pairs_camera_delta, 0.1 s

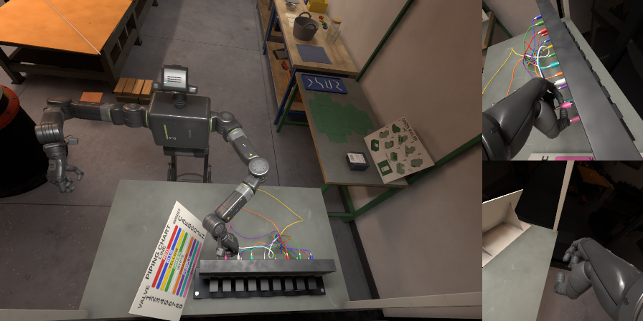R -668 100 905, 21 60 77, -14 80 -58, 15, tips 17 26 106, 17 68 108, 7 43 74, -10 40 66, -22 39 60. L -72 431 994, -33 79 52, -92 -14 -37, 2, tips 17 -34 106, 19 -57 108, 7 -46 62, -10 -43 55, -22 -42 50. Base. Camera 2057, 15 -56 -81

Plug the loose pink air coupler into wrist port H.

R: position x=+0 y=+0 z=+0 grip=+1 thumb thumb_x=+0 thumb_y=+0 thumb_z=+0 index index_x=+0 index_y=+1 index_z=+0 middle middle_x=+0 middle_y=+0 middle_z=-1 ring ring_x=+0 ring_y=+0 ring_z=-1 little little_x=+0 little_y=+0 little_z=+0 | L: position x=+0 y=+2 z=-1 rotation rx=+0.2 ry=-0.8 rz=-1.3 grip=-2 thumb thumb_x=+3 thumb_y=-15 thumb_z=-8 index index_x=+2 index_y=+15 index_z=-9 middle middle_x=+0 middle_y=+0 middle_z=+0 ring ring_x=+0 ring_y=+0 ring_z=+0 little little_x=+0 little_y=+0 little_z=+0 | base forward=+0 left=+0 turn_left=+0.0
